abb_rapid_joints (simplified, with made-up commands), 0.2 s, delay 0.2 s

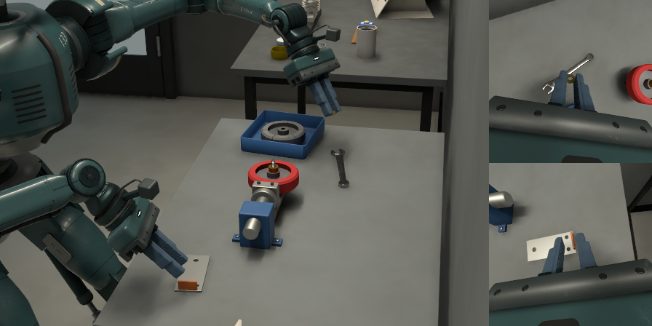R joints 70 58 -82 127 -138 62 56, 481 -156 55, 63 25 -74, 36 -93 -1, 22. L joints 104 77 -104 100 -87 51 0, 539 381 124, 56 -24 -79, -38 -92 0, 13. Torso joints 257. Base. Camera 1096 -1073 804, -41 79 -46, 89 45 -3
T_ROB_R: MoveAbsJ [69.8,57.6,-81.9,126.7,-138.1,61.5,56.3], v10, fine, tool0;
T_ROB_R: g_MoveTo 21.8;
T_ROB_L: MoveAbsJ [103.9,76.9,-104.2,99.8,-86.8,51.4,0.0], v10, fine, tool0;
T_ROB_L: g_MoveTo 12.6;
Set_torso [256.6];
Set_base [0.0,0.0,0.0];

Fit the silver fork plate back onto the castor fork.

T_ROB_R: MoveAbsJ [67.5,54.6,-82.7,122.7,-141.2,60.4,56.7], v80, fine, tool0;
T_ROB_L: g_MoveTo 0.4;
Set_base [-0.2,-0.1,0.0];
